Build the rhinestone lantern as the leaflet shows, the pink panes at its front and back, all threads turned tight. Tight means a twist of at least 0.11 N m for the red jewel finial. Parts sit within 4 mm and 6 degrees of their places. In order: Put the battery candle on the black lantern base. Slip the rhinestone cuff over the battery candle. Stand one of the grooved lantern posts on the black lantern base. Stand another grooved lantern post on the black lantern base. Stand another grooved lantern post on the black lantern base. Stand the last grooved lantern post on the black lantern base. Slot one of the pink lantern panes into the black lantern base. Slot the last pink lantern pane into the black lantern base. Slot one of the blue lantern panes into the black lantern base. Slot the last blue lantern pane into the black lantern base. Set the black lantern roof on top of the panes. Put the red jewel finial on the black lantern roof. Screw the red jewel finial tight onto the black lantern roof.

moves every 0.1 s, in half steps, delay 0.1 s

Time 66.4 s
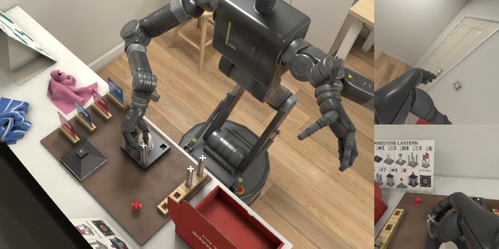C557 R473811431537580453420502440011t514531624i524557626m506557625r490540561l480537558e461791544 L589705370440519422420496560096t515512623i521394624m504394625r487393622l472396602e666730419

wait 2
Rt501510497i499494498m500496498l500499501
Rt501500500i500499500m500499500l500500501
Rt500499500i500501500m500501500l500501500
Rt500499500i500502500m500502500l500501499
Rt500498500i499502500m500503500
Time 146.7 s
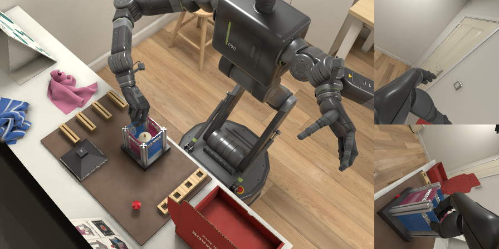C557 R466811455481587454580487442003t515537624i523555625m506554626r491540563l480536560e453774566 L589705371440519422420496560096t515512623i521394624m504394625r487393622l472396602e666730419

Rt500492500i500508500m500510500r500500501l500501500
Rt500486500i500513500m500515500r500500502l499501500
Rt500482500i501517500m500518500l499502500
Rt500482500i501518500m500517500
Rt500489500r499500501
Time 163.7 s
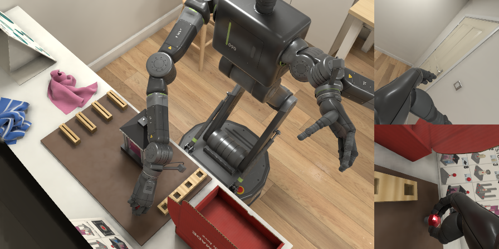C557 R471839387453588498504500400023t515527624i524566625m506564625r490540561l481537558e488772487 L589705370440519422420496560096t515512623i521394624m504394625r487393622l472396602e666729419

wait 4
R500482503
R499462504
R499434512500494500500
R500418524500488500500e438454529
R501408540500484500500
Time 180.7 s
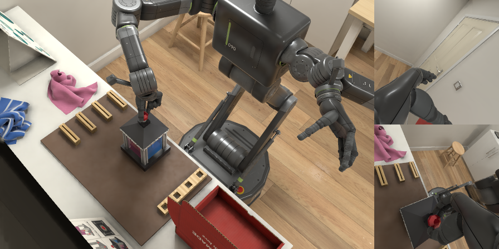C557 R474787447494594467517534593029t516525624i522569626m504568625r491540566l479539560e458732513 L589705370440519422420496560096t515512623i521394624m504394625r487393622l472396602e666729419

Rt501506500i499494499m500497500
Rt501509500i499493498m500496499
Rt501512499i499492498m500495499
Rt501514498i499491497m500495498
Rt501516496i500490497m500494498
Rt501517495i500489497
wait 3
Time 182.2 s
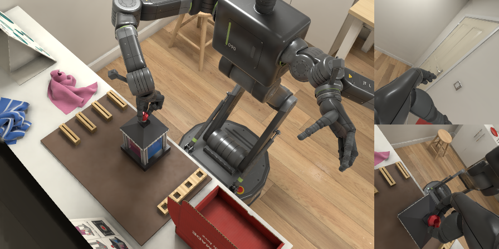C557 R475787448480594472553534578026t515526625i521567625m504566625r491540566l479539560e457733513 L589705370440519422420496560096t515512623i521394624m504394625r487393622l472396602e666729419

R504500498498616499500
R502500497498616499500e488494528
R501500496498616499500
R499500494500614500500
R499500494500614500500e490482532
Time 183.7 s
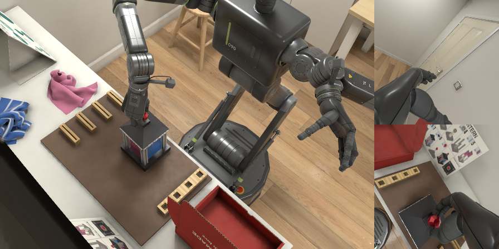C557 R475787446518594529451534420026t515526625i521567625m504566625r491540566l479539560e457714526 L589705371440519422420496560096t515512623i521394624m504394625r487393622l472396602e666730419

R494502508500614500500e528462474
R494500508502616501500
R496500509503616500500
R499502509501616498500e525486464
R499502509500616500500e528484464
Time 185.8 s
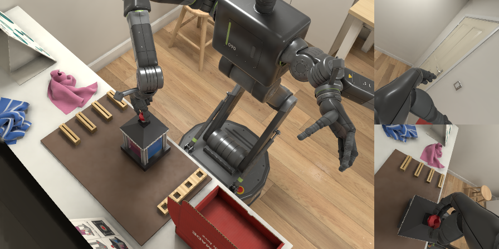C557 R474787447520594473445534576035t514521625i521571626m504570625r491540566l479539560e468706513 L589705370440519422420496560096t515512623i521394624m504394625r487393622l472396602e666729419

R497498498498420499500t501495500i502506500m502507500
R497500498500398500500e484504523
R496498495500388500500
R499498494500386500500m501500500e479510529
R500498493500384500500
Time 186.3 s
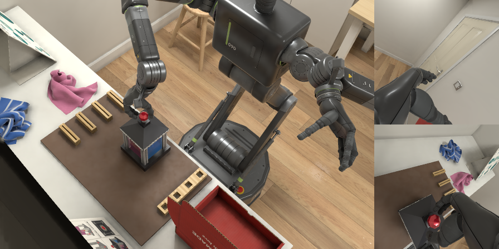C557 R474787447534594498406534507046t515516625i523577626m506577625r491540566l479539560e463708519 L589705371440519422420496561096t515512623i521394624m504394625r487393622l472396602e666729419

R502500494498384499500e476518530
R503500495498384499500
R504498498497386500500
R506498499500386500500e477532523
R507498500500384500500
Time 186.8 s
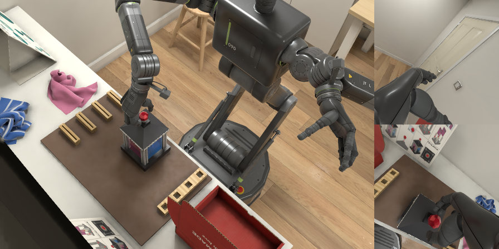C557 R475787446520594528446535423046t515516625i523577626m506577625r491540566l479539560e457715526 L589705371440519422420496561096t515512623i521394624m504394625r487393622l472396602e666730419

R507498500500382500500e483536510
R506500502498382499500
R504500505498384499500
R504500508498386499500e493536490
R504500508500386500500e499528480
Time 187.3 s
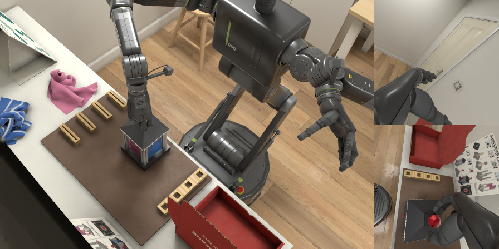C557 R475787447486594532538534414046t515516625i523577626m506577625r491540566l479539560e453725527 L589705370440519422420496560096t515512623i521394624m504394625r487393622l472396602e666730419

R505498506500382500500e502532472
R504498508500384500500e504530473
R500500510498384499500e506526470
R497500510500384500500e510516468
R497498510500384500500e512512469
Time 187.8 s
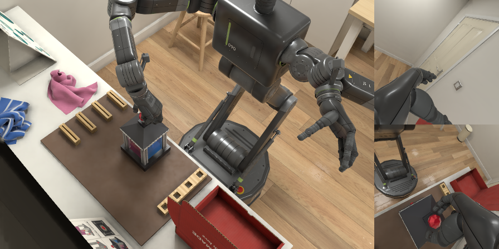C557 R475787447466594504593534490046t515516625i523577626m506577625r491540566l479539560e455732520 L589705370440519422420496560096t515512623i521394624m504394625r487393622l472396602e666730419

R497498508500384500500e514506470
R496500509500384500500e512506472
R493498507500384500500e511504478
R493500507500388500500e509502480
R492498504500398500500e508498486
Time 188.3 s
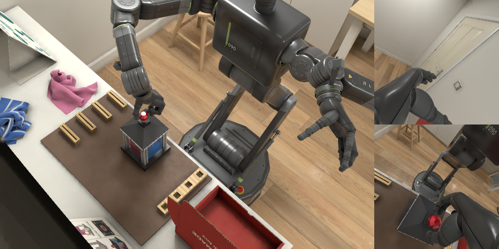C557 R475787448479594473557534575046t515516625i523577626m506577625r491540566l479539560e457733514 L589705370440519422420496560096t515512623i521394624m504394625r487393622l472396602e666729419

R495500504500418500500e505496493
R496498502500442500500
R498498503500462500500
R499498502500482500500
hold
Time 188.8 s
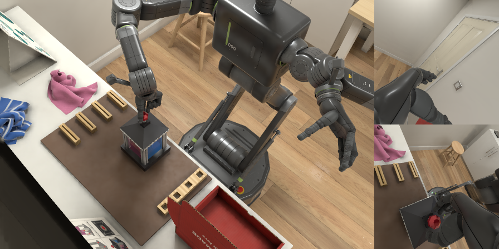C557 R474787448495594466515534593046t515516625i523577626m506577625r491540566l479539560e458733513 L589705370440519422420496560096t515512623i521394624m504394625r487393622l472396602e666729419

hold
hold
Rt501512500i498490500m498490500
hold
Ri498492500m498491500
Rt500505500i499496500
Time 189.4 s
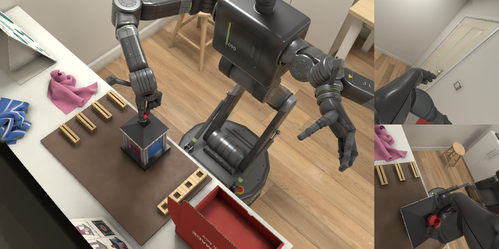C557 R474787448494594466516534593029t516524625i521569626m504568626r491540566l479539560e458733513 L589705370440519422420496560096t515512623i521394624m504394625r487393622l472396602e666729419

Rt501507499i499495499m500496499
Rt501510497i500493498m500495498
Rt501511496i500492497m500494498
Rt501512496i500491497m501493498
Rt501515496i500491497
Rt501517496i499490498
hold
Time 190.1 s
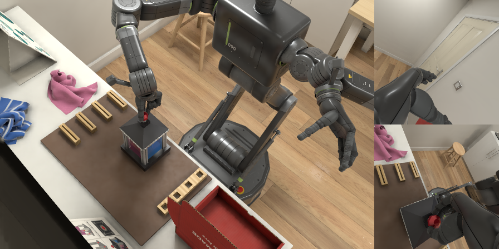C557 R474787448494594466516534593026t516525624i522566625m504566625r491540566l479539560e458733513 L589705370440519422420496560096t515512623i521394624m504394625r487393622l472396602e666729419

hold
hold
R499498502500522500500
R502498501500550500500
R504498501500582500500e499500502
R506498499499602502500
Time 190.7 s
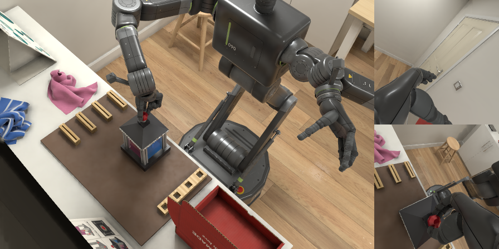C557 R474787447487594469537534587026t516525624i521567626m504566625r491540566l479539560e458733513 L589705370440519422420496560096t515512623i521394624m504394625r487393622l472396602e666729419

R506498499499612502500e492500514
R506500499500614500500
R504498498498616499500e488496524
R503498495498616499500
R501500496500616500500e489484529
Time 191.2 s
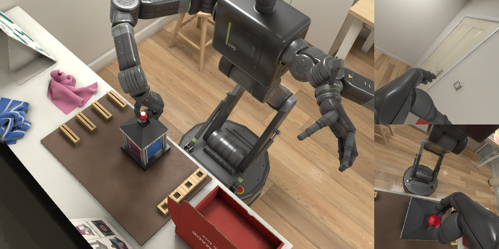C557 R475787447466594495593534515026t516525624i521566626m504566625r491540566l479539560e455733518 L589705370440519422420496560096t515512623i521394624m504394625r487393622l472396602e666730419

R498500496500616500500
R496500495499616502500e490478535
R496500495499614502500
R495500497500616500500e498468528
R494500498500618500500
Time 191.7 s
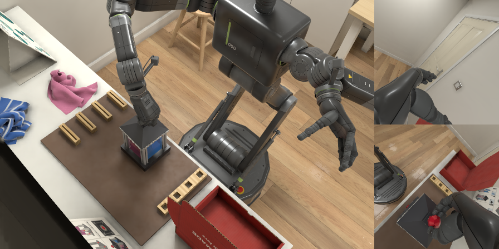C557 R475787446478594527560535428026t516525624i521566626m504566625r491540566l479539560e453727525 L589705370440519422420496560096t515512623i521394624m504394625r487393622l472396602e666730419

R493500500500616500500e506456519
R492500501500616500500
R492500501500614500500
R493500503500616500500e519458491
R492500504500618500500
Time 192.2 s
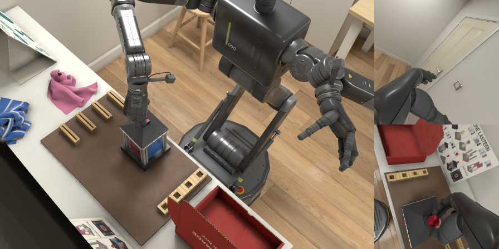C557 R475787446512594532469534411026t516525624i521566626m504566625r491540566l479539560e456716527 L589705370440519422420496560096t515512623i521394624m504394625r487393622l472396602e666730419

R491500506502616501500e525462479
R493500507502614501500e527466472
R494500508500614500500e526472470
R497500508500616500500e526480467
R499500509500618500500e527484465
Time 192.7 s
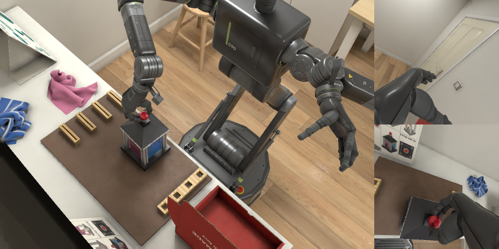C557 R474787447534594506408534481026t516525624i521566626m504566625r491540566l479539560e462708521 L589705370440519422420496560096t515512623i521394624m504394625r487393622l472396602e666730419

R499500509500616500500e525488464
R500500510501612498500e523492467
R501500508501600498500
R503500507500584500500
R502500504500558500500
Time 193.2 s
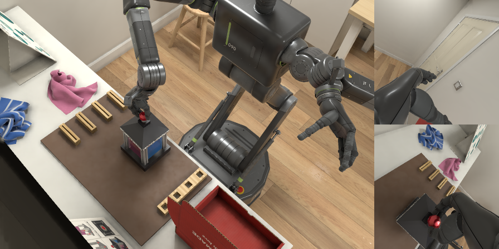C557 R474787447524594476433534565026t516525624i521566626m504566625r491540566l479539560e467706514 L589705370440519422420496560096t515512623i521394624m504394625r487393622l472396602e666729419

R500500503500536500500
R499500502501518498500
hold
hold
Rt499502500i500499500m499500500
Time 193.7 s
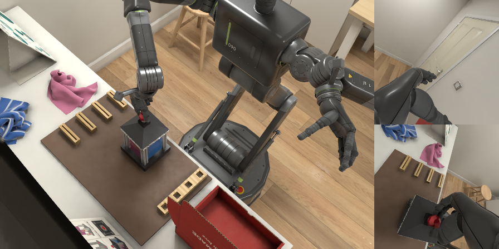C557 R474787447518594472450534580026t516525624i521566626m504566625r491540566l479539560e468707513 L589705370440519422420496560096t515512623i521394624m504394625r487393622l472396602e666729419

Rt500501500i500499500m499500500
Rt501500500i500501500m500501500
R499498502t501500500i500501500m501501500
Rt500499500i500502500m501502500
R499498502499496502500t500498500i500502500m500503500
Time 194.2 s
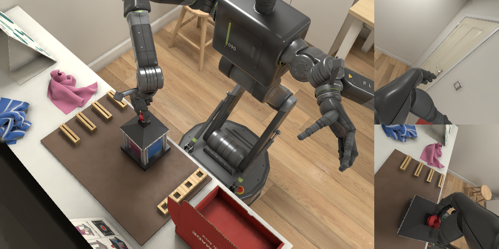C557 R474787447518594472450534580030t516523625i521568626m504567626r491540566l479539560e468707513 L589705370440519422420496560096t515512623i521394624m504394625r487393622l472396602e666729419

R497498500499476502500t500495500i500506500m500507500
R497498500498452499500t500493500i501508500m501509500e496496509
R497498498500422497500t499495500i502507500
R495498497500398500500m501503500
R496498495500386500500m501501500e480506528
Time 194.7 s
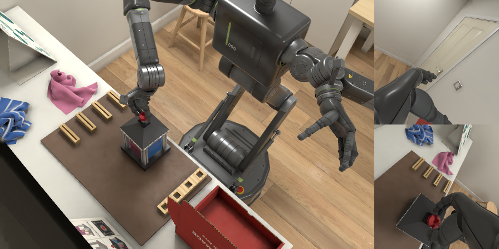C557 R474787447529594481422535552046t515516625i522577626m505577626r491540566l479539560e465707516 L589705370440519422420496560096t515512623i521394624m504394625r487393622l472396602e666729419

R499498494500386500500
R502498494499386502500
R502500494498386499500e476518530
R503500495498384499500
R504498498500384500500
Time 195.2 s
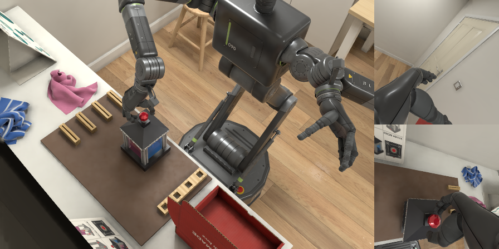C557 R474787446531594515415535460047t515516625i523578626m506577626r491540566l479539560e459711524 L589705370440519422420496561096t515512623i521394624m504394625r487393622l472396602e666730419

R506500499500386500500e478532521
R506498499498384499500
R506498502498386499500
R506498502497384500500e485538504
R507500505500384500500
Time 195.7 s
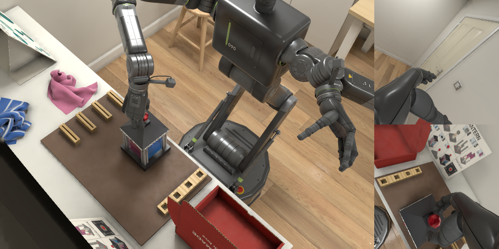C557 R475787446504594534490535407047t515516625i523578626m506577626r491540566l479539560e454721527 L589705370440519422420496561096t515512623i521394624m504394625r487393622l472396602e666730419

R505500506500384500500
R505500506498384499500e496536485
R503498507498384499500e502528477
R503498510500384500500
R502500511500382500500
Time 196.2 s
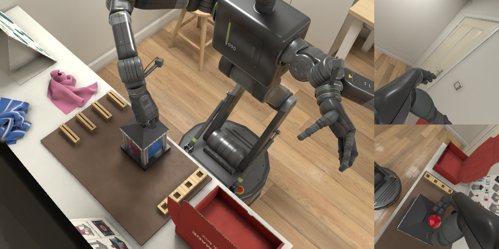C557 R475787447473594520576534444047t515516625i523578626m506577626r491540566l479539560e454730523 L589705370440519422420496560096t515512623i521394624m504394625r487393622l472396602e666730419

R500500510500384500500e511514466
R496500509500384500500e513508468
R496498509500386500500e512506472
R494500508500384500500e512508472
R493498507500384500500e512502476
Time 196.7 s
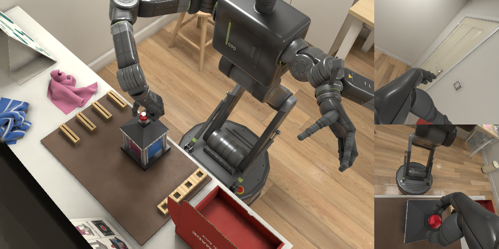C557 R475787448468594487587534536047t515516625i523578626m506577626r491540566l479539560e456733516 L589705370440519422420496560096t515512623i521394624m504394625r487393622l472396602e666729419

R494500505500388500500e509502484
R494498505500400500500e508498486
R495500504500416500500e505496493
R495498504500442500500
R496498502500462500500
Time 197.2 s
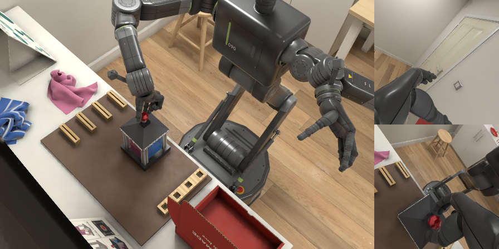C557 R474787448490594467527534590047t515516625i523578626m506577626r491540566l479539560e458733513 L589705370440519422420496560096t515512623i521394624m504394625r487393622l472396602e666729419

R499498502500482500500
hold
hold
hold
Rt502512500i498489500m498490500
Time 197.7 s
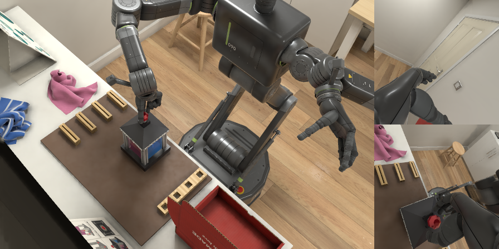C557 R474787448494594466516534593047t515516625i523578626m506577626r491540566l479539560e458733513 L589705370440519422420496560096t515512623i521394624m504394625r487393622l472396602e666729419

hold
Rm498491499
Rt500505499i500496499
Rt500507498i499495498m500497499
Rt501509498i499493498m501496500
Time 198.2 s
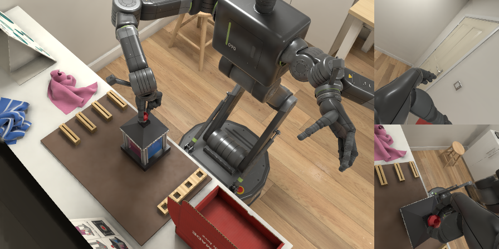C557 R474787448494594466517534593027t516525625i521568625m504567626r491540566l479539560e458733513 L589705370440519422420496560096t515512623i521394624m504394625r487393622l472396602e666729419

Rt501511497i499491497m501495500
Rt501513497i500490497m501494499
Rt501515496i500489497
Rt500517496i500489498m500494498
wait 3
R499500502500522500500
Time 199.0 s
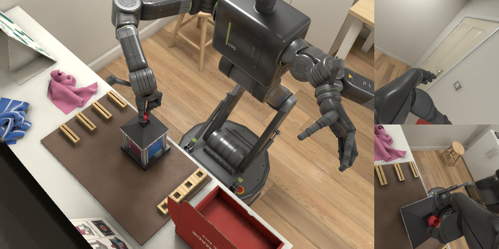C557 R474787448494594466517534593026t516525625i521566626m504566626r491540566l479539560e458733513 L589705370440519422420496560096t515512623i521394624m504394625r487393622l472396602e666729419

R502500501500550500500
R504500501500580500500e499502502
R506500499500602500500
R506500499500612500500e494496513
R504500498500614500500
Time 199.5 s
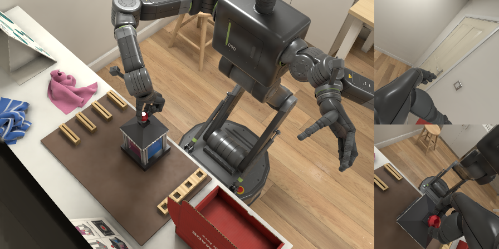C557 R475787447475594476567534566026t514525625i522566626m504566626r491540566l479539560e457733514 L589705370440519422420496560096t515512623i521394624m504394625r487393622l472396602e666729419

R502500497500616500500
R501500496500616500500e488496528
R499500494500614500500
R499500494499614502500e490482532
R496500495499616502500
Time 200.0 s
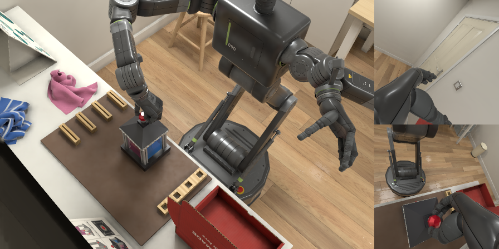C557 R475787447467594510591534476026t514525625i522566626m504566626r491540566l479539560e454731521 L589705370440519422420496560096t515512623i521394624m504394625r487393622l472396602e666729419

R495500497500616500500e494472530
R494500498498614499500
R492502497499614502500e501464523
R491502499500616500500e507458515
R493500500500616500500e511456508
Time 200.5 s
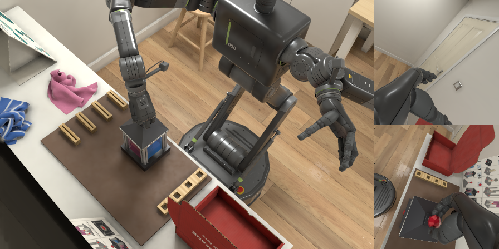C557 R475787446491594533526534410026t514525625i522566626m504566626r491540566l479539560e454723527 L589705371440519422420496560096t515512623i521394624m504394625r487393622l472396602e666730419

R492502501500616500500
R492502504500616500500e517460493
R491502506502616501500e521458488
R493502507502618501500e525460479
R494502508502616501500e525470471
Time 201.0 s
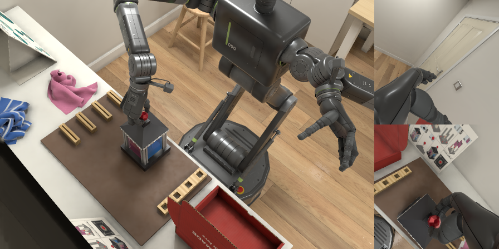C557 R474787446524594525436534431026t514525625i522566626m504566626r491540566l479539560e458712525 L589705371440519422420496560096t515512623i521394624m504394625r487393622l472396602e666730419

R494502508500616500500e526474470
R496502509500616500500e526480467
R497502510503616500500e525486464
R500502510503616500500t500505499i499501499m500501499e527488462
R503502510501612498500t501507499i498501499m500502499e524492466
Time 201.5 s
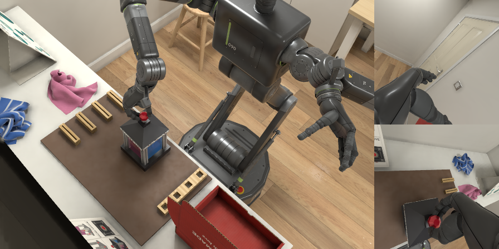C557 R474787447533594492408534520026t514525625i522566626m504566626r491540566l479539560e465707518 L589705371440519422420496560096t515512623i521394624m504394625r487393622l472396602e666729419

R503502510501600498500t501509498e518496471
R503500507501584498500t502512498i499498499
R504500505501560498500t503513498i500495500m500497500
R502502504501538498500t503513498i501493500m500495500
R500502503501518498500
